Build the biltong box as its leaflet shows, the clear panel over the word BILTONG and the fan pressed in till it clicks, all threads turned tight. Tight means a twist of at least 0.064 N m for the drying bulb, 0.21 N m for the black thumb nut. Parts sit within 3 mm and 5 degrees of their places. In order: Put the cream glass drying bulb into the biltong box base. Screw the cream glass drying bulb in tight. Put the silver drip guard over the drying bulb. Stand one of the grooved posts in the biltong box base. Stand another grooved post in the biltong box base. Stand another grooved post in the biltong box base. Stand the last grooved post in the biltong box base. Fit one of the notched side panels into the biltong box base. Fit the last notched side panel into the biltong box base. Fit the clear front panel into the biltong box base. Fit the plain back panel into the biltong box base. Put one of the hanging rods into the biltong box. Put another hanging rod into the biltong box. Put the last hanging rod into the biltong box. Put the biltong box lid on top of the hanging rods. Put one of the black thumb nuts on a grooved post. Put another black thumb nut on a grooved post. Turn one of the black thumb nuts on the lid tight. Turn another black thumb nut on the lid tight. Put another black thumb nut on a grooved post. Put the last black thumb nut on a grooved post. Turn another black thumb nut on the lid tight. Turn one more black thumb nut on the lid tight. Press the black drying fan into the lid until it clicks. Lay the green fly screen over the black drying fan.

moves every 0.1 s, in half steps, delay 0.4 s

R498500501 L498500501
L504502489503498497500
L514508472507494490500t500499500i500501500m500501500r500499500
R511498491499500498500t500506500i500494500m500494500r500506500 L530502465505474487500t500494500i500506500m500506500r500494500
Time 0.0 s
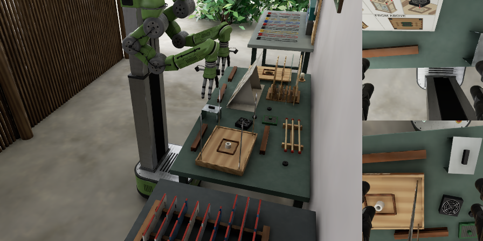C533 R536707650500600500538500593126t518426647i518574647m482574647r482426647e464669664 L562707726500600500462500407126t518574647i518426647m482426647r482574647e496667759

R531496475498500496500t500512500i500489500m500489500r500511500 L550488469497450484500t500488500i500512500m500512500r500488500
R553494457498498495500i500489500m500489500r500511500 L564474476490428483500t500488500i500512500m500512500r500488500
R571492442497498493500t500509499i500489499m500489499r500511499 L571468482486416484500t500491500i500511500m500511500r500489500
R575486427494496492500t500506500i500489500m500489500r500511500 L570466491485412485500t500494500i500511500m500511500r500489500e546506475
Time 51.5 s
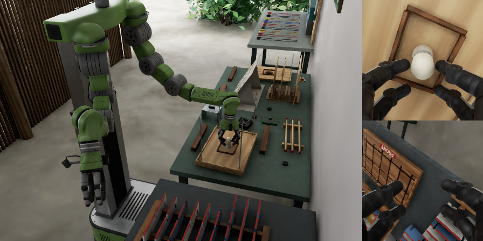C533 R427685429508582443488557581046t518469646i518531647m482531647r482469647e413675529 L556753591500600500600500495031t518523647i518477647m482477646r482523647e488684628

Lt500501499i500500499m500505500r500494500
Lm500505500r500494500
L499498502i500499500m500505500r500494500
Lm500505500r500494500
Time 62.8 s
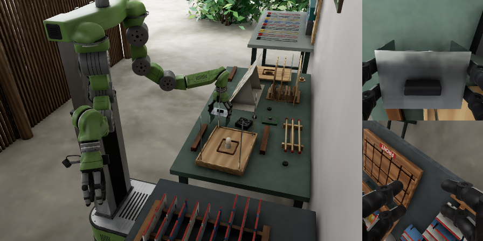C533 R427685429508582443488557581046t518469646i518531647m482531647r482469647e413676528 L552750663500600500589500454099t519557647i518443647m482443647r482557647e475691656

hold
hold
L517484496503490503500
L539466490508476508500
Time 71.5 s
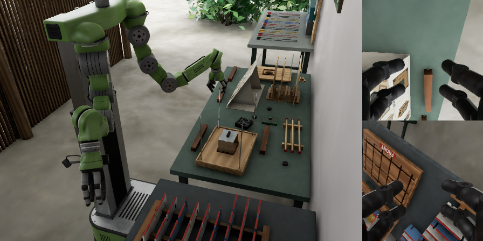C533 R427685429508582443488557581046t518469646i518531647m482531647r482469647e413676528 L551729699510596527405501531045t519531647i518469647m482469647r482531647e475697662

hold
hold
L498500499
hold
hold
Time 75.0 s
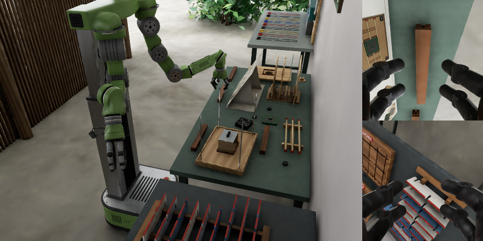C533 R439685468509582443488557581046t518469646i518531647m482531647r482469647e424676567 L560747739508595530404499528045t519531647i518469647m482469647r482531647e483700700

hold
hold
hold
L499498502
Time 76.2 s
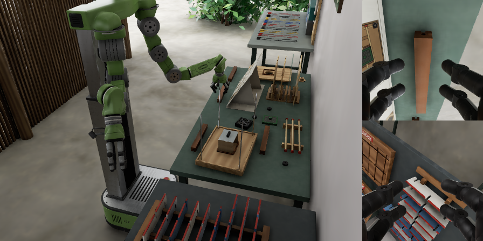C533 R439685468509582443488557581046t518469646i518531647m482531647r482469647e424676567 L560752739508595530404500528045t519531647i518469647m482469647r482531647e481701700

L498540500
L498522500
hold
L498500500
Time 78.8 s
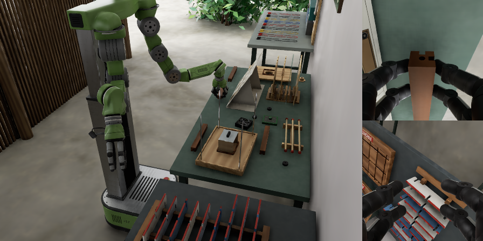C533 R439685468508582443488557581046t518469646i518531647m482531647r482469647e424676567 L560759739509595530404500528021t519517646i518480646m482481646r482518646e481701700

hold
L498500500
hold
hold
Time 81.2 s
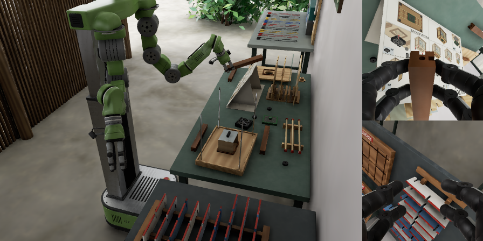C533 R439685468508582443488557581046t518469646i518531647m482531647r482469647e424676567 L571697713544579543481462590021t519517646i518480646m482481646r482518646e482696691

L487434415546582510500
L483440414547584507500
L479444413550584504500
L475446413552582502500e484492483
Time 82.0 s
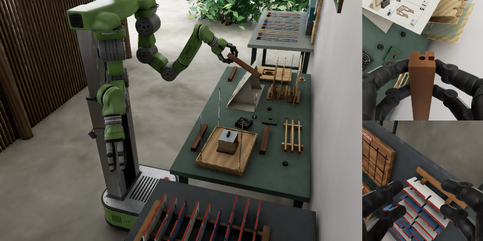C533 R439685467508582443488557581046t518469646i518531647m482531647r482469647e424676567 L569670680571566523562425524021t519517646i518480646m482481646r482518646e479689682

L461456433559574480500
L459454440560572475500
L459452448560570469500
L459448457561566465500
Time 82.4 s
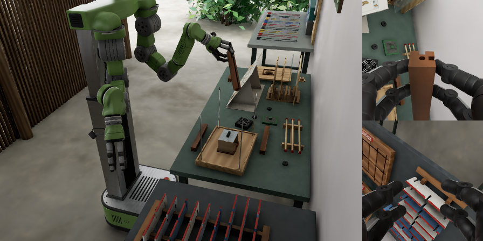C533 R439685467508582443488557581046t518469646i518531647m482531647r482469647e424675567 L562659660582557501550428452021t519517646i518480646m482481646r482518646e475688680

L461446466561560463500
L463444474558554461500
L469452483547544466500
L479464489535532475500
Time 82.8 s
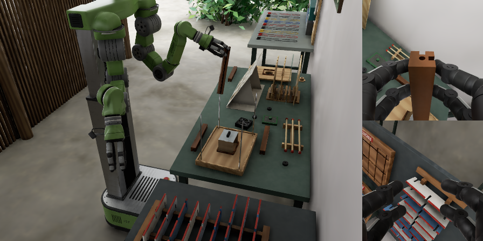C533 R439685467508582443488557581046t518469646i518531647m482531647r482469647e424675567 L553649647587545480503454411021t519517646i518480646m482481646r482518646e469688680

L489482497519516487500
L496492501507506494500
L499498502t500470483m500544471
hold
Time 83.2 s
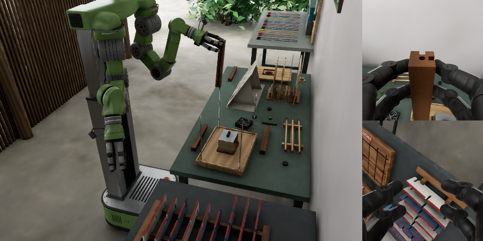C533 R439685467508582443488557581046t518469646i518531647m482531647r482469647e424675567 L547638641587534464464495407021t519517646i518480646m482481646r482518646e465687682

L497502503498500500500
L499512504496500501500
L499522504496500499500
L499524504
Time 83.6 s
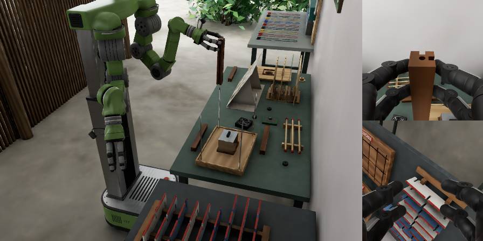C533 R439685467508582443488557581046t518469646i518531647m482531647r482469647e424675567 L546637640587532462460502409021t519517646i518480646m482481646r482518646e465686682

L499522502
L499520502
L499518502
hold
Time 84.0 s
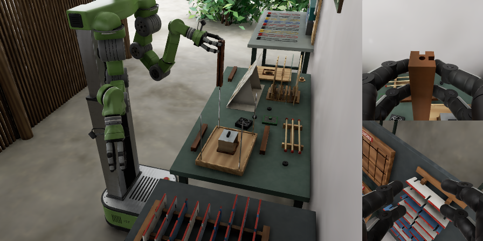C533 R439685467509582443488557581046t518469646i518531647m482531647r482469647e424675567 L546640640587531462460500409021t519517646i518480646m482481646r482518646e464688684

hold
hold
L499500504
L499504504
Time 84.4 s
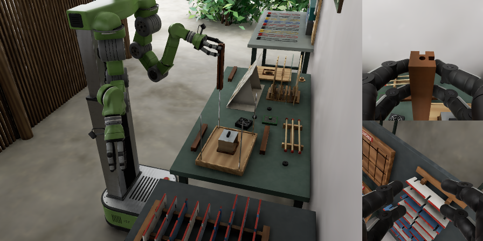C533 R439685467509582443488557581046t518469646i518531647m482531647r482469647e424675567 L546644640587531462460500409021t519517646i518480646m482481646r482518646e461691686

L497522503
L497544503
L497568503
L499586504
L499594504
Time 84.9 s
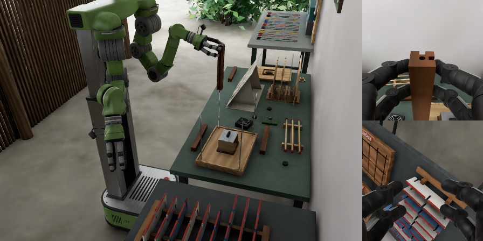C533 R439685467509582443488557581046t518469646i518531647m482531647r482469647e424675567 L546645640587531462460500409021t519517646i518480646m482481646r482518646e460692686

L497596505
L497596503
L497598503
L499598502
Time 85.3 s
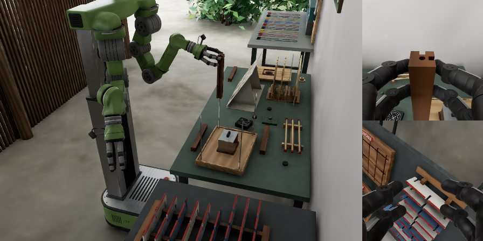C533 R439685467509582444488557581046t518469646i518531647m482531647r482469647e424675567 L546660640587531462460500409021t519517646i518480646m482481646r482518646e451697692

L499596502
L499596502
L497592503
L497580503
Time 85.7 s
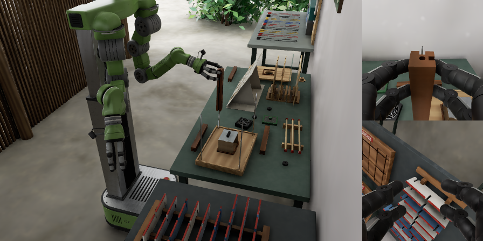C533 R439685467509582443488557581046t518469646i518531647m482531647r482469647e424675567 L546678640587531462460500409021t519517646i518480646m482481646r482518646e438700701

L499564502
L499544504
L499530504
L499524502
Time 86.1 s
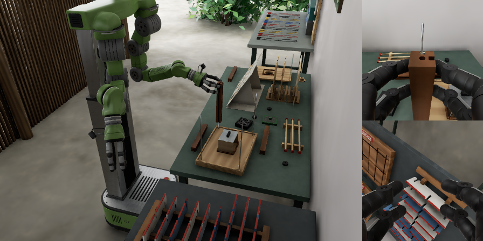C533 R439685467509582443488557581046t518469646i518531647m482531647r482469647e424675567 L546700640587531462460500409021t519517646i518480646m482481646r482518646e431700706

L499524502
hold
L499504504
hold
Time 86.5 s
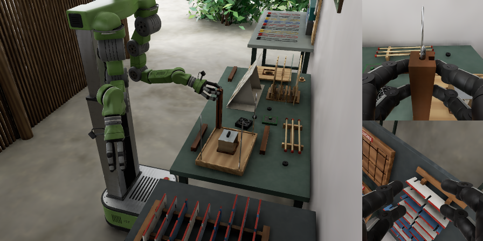C533 R439685467509582443488557581046t518469646i518531647m482531647r482469647e424675567 L546708640587531462460500409021t519517646i518481646m482481646r482518646e429700707

hold
L499502502
L499500504t499477489i500535482m500535481r500466482
Lt500492497i500513496m500513496r500487496
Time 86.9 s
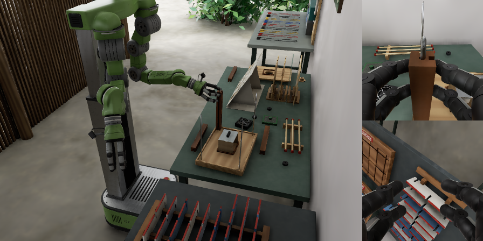C533 R439685467509582443488557581046t518469646i518531647m482531647r482469647e424675567 L546710640587531461459500409021t519517646i518481646m482481646r482518646e428700708

Lt500501500i500500501m500500501r500500501
Li500499500m500499500r500501500
Lt500501500i500498500m500499500r500501500
L500500502t500501499i500498499m500498499r500501499
Lt500505499i500495499m500495499r500505499
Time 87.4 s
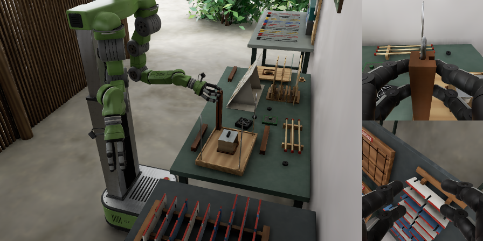C533 R439685467509582443488557581046t518469646i518531647m482531647r482469647e424675567 L546710640587531462459500409023t519519646i518480646m482480646r482519646e428700708

Lt500513500i500489500m500488500r500513499
Lr500512500
Lt500508501m500493501
Lr500503500
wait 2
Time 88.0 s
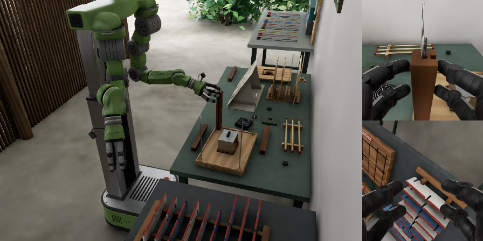C533 R439685467509582443488557581046t518469646i518531647m482531647r482469647e424675567 L546711640587531462460500409035t519525646i518474646m482474646r482525646e428700708

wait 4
L501500504
hold
hold
hold
L476492512
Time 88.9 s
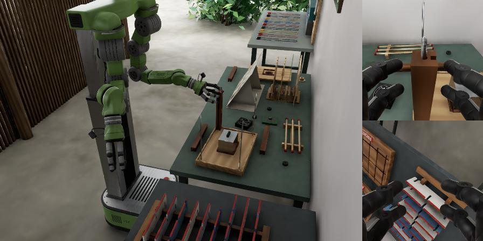C533 R439685467509582443488557581046t518469646i518531647m482531647r482469647e424675567 L546711640587531462460500409050t519533647i518467646m482467647r482533646e428700708

L454484523497494503500t500498500i500502500m500502499r500498500
L446476540480478511500t500495499i500508499m500508498r500493499
L453468553461460518500t500498500i500502500m500502500r500499501
L469466557448444523500t500494499i500509499m500509499r500492499
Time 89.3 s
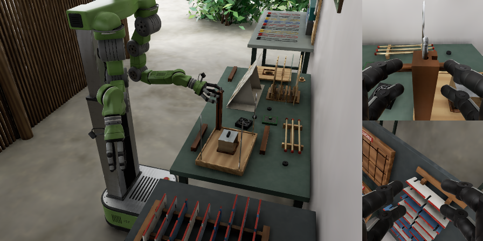C533 R439685467509582443488557581046t518469646i518531647m482531647r482469647e424675567 L546711641587531462460500409050t519533647i518467646m482467647r482533646e428700707

L487468557441436527500t500501501i500497501m500497501r500502501
L501468555436430526500
L509468555436428524500
L518468555436428518500i500498500
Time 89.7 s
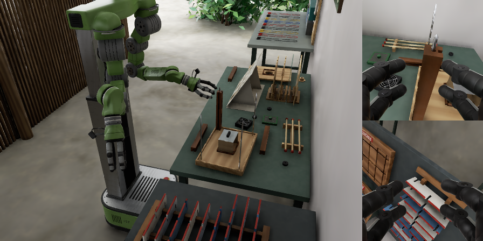C533 R439685467509582443488557581046t518469646i518531647m482531647r482469647e424675567 L538707646589533467469490406044t519531646i518471646m482471646r482530646e423696716

L524468558435426514500
L529470561434424510500
L534470562436424507500
L538470563439424502500
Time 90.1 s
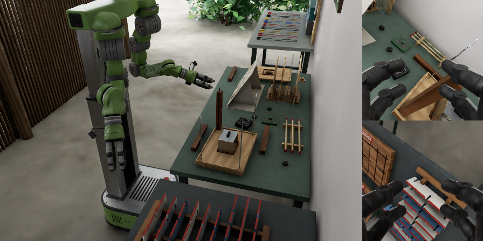C533 R439685468509582443488557581046t518469646i518531647m482531647r482469647e424675567 L536700660591542495521445419045t519531647i518470647m482470647r482530647e429697716

L543470566439422496500
L545472567441420494500
L546472571442420491500
L545472574443420485500
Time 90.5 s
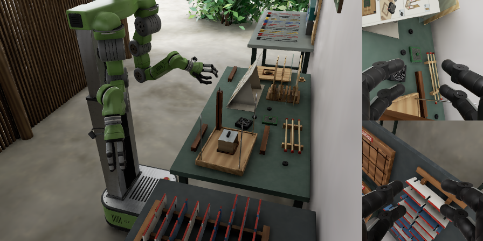C533 R439685467509582443488557581046t518469646i518531647m482531647r482469647e424675567 L541694672583552519556422472046t519531647i518469647m482469647r482531647e439701703

L544474578446418480500
L542476580449418477500
L541478583451418475500
L535480584452420471500
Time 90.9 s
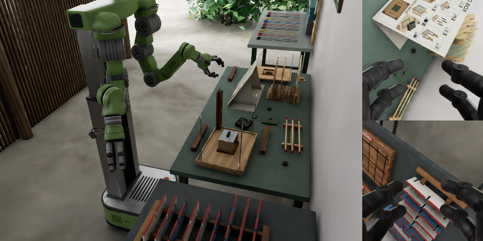C533 R439685467509582443488557581046t518469646i518531647m482531647r482469647e424675567 L550689686570562537550422537046t519531647i518469647m482469647r482531647e456701690

L530482589453420468500
L524484591457422465500
L519486594458422463500
L511490598458422461500
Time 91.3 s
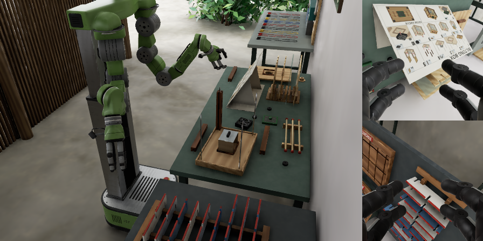C533 R439685467509582443488557581046t518469646i518531647m482531647r482469647e424675567 L559684702555568548504440580046t519531647i518469647m482469647r482531647e474697686

L504492600457422459500
L494496604459424457500
L487498606458426455500
L479502608458426455500
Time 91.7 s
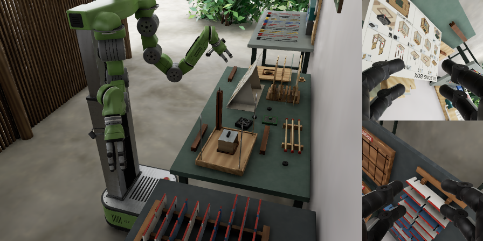C533 R439685467509582443488557581046t518469646i518531647m482531647r482469647e424675567 L564681720543573553446474580046t519531647i518469647m482469647r482531647e487693690

L473504609459428457500
L463506610459432457500
L455508610459436457500
L451510604460440460500
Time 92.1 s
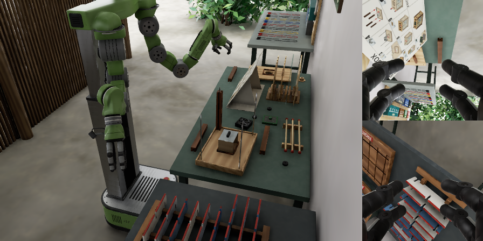C533 R439685468509582443488557581046t518469646i518531647m482531647r482469647e424675567 L564681741537578551410516541046t519531647i518469647m482469647r482531647e493691700

L454510598462444462500
L462506579470454468500
L471504557478466477500
L484502529489482488500
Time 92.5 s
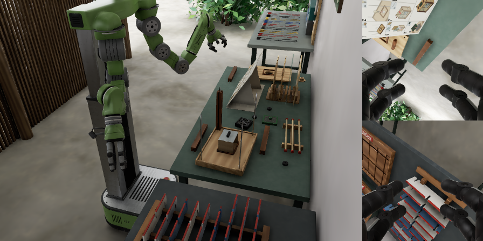C533 R439685468509582443488557581046t518469646i518531647m482531647r482469647e424675567 L557682764538581545414548485046t519531647i518469647m482469647r482531647e492692713

hold
hold
L498498499500500500500
hold
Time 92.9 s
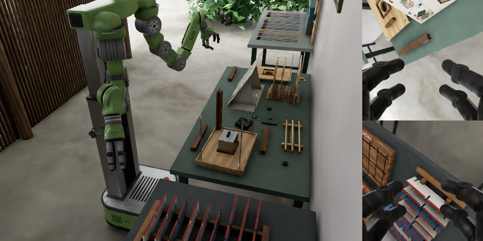C533 R439685468509582443488557581046t518469646i518531647m482531647r482469647e424675567 L550684780542582539437557447046t519531647i518469647m482469647r482531647e487691723

hold
hold
hold
hold
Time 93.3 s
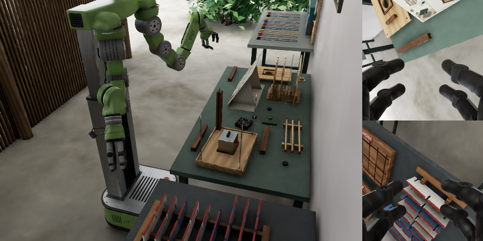C533 R439685468508582443488557581046t518469646i518531647m482531647r482469647e424675567 L550684781542582539440557445046t519531647i518469647m482469647r482531647e486692724

L498500499
hold
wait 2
B499503500
B495510500
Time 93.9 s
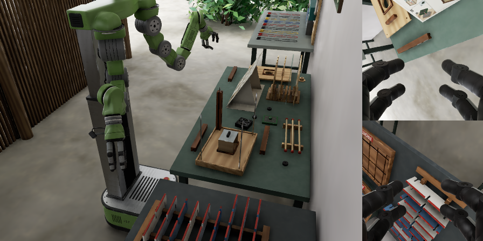C533 R439685468508582443488557581046t518469646i518531647m482531647r482469647e424675567 L550684781542582539440557445046t519531647i518469647m482469647r482531647e486692724

B489522500
B483533500
B478544500
B475551501
B472557501
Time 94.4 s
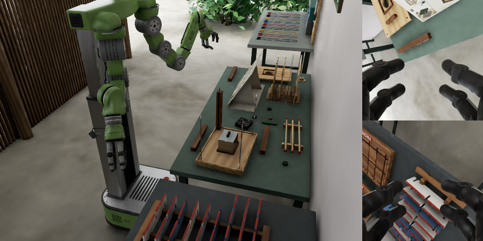C533 R439686468508582444488557581046t518469646i518531647m482531647r482469647e424675569 L549684782542582539439557445046t519531647i518469647m482469647r482531647e486692725

B470560501
B470561500
B471559500
B474554500
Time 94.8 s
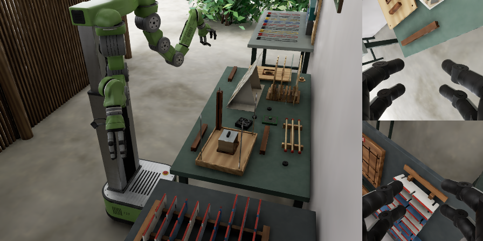C533 R436685488509582443488557581046t518469646i518531647m482531647r482469647e421675587 L547684801542582539440557445046t519531647i518469647m482469647r482531647e484692744

B477547500
B481538500
B486528500
L498494490 B492516501
